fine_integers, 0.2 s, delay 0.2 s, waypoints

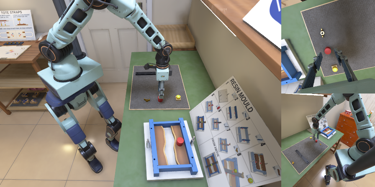R 406 321 80, 1 0 -100, -64 76 0, 50. Base. Camera 765 -234 709, -49 52 -70, 76 65 -4
40644,32103,8042,-10748,29427,-27,5033,0,0,0

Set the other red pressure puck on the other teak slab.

40881,32034,4742,-10755,29403,34,5032,-20,29,1
